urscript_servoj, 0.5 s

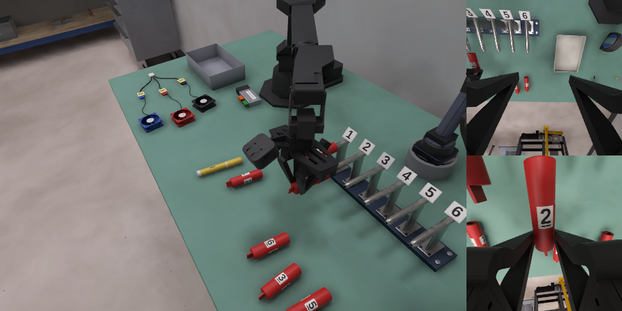R joints 56 29 74 -2 70 56, 352 -49 94, 10 8 -99, -1 100 8, 22. L joints 51 0 76 -1 106 50, 279 204 301, 1 2 -100, 2 100 2, 66. Camera 620 271 566, -29 -68 -68, -88 47 -9
servoj([0.9776, 0.4994, 1.2945, -0.0362, 1.2290, 0.9837]) # right
rq_move(169) # right
servoj([0.8934, -0.0078, 1.3204, -0.0173, 1.8419, 0.8665]) # left
rq_move(0) # left

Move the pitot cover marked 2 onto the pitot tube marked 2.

servoj([0.9843, 0.4747, 1.3369, -0.0281, 1.2085, 0.9900]) # right
rq_move(208) # right
